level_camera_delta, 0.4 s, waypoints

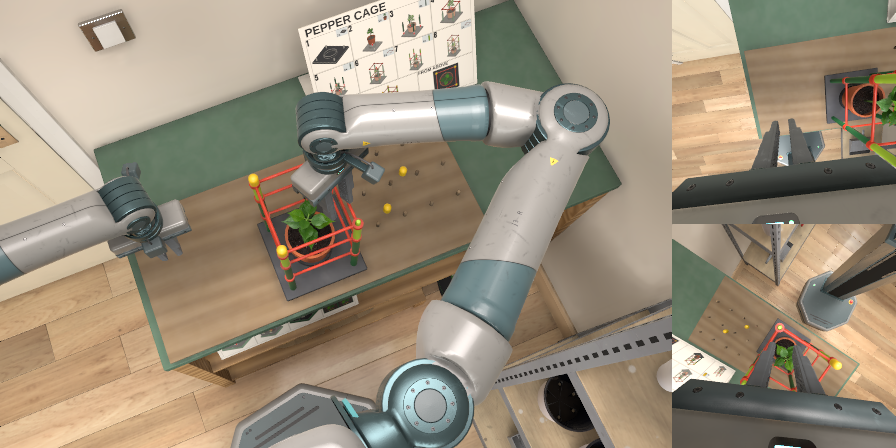R 4 1050 373, 9 99 -11, -68 -2 -73, 32. L -313 1141 312, 0 100 0, 92 0 38, 18. Base. Camera 1428, 0 95 30, 100 0 0

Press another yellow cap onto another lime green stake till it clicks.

R601570603504454507500 L499500500 B500500500
